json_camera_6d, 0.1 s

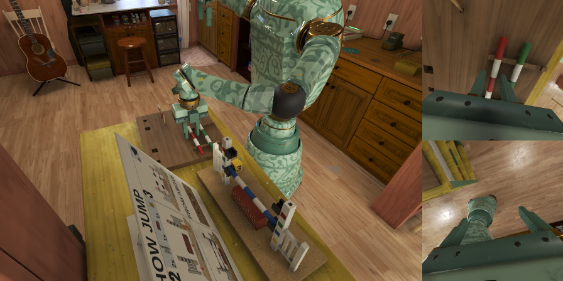R -29 -543 1047, 1 76 65, -32 -62 72, 110. L -69 -26 827, 0 75 66, 93 -25 28, 30. Base. Camera 559, -1 -76 -65
{"right": {"position": [-0.029, -0.543, 1.047], "rotation": [-0.947, 0.214, -0.239, -0.321, -0.618, 0.718], "gripper": 0.110}, "left": {"position": [-0.069, -0.026, 0.827], "rotation": [-0.376, -0.614, 0.694, 0.927, -0.248, 0.282], "gripper": 0.030}, "base": [0.000, 0.000, 0.000]}

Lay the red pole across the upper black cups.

{"right": {"position": [-0.029, -0.543, 1.047], "rotation": [-0.947, 0.214, -0.239, -0.321, -0.618, 0.718], "gripper": 0.110}, "left": {"position": [-0.069, -0.027, 0.828], "rotation": [-0.375, -0.614, 0.694, 0.927, -0.248, 0.282], "gripper": 0.000}, "base": [0.000, 0.000, 0.000]}
